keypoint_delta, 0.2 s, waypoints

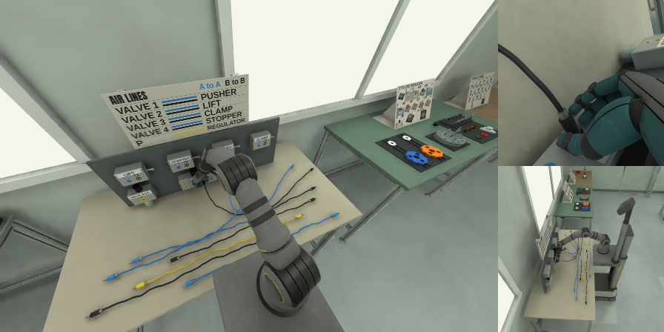R -236 677 534, 6 92 40, -87 25 -43, 23, tips 14 22 104, 20 57 105, 4 57 105. Base. Camera 759, 0 72 69, 100 0 0

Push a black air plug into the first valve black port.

R500499499504500503496502499t499500500i500500500m501505501 B500500500
